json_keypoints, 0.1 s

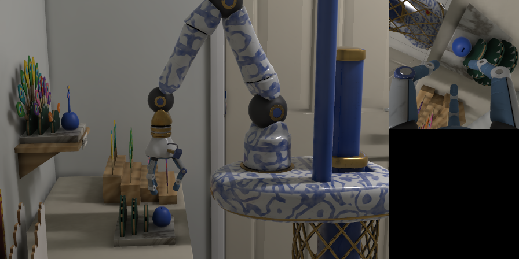R 374 38 902, 2 2 -100, 100 -1 2, 64, tips 0 -40 146, 35 20 146, -35 20 146. Base. Camera 394 1620 1394, -7 -98 -20, -100 8 -1
{"arm": {"points": [371.9, 35.5, 1021.5, 331.8, 38.1, 900.9, 416.1, 37.0, 902.3], "thumb": [0.0, -40.4, 146.0], "index": [34.7, 19.8, 146.3], "middle": [-34.8, 20.0, 146.4]}, "base": [0.0, 0.0, 0.000]}

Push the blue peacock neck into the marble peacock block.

{"arm": {"points": [376.1, -13.8, 1040.5, 334.5, -10.9, 920.3, 418.9, -12.1, 920.7], "thumb": [0.0, -40.6, 145.9], "index": [34.6, 19.7, 146.3], "middle": [-35.2, 20.2, 146.4]}, "base": [0.0, -0.1, 0.000]}
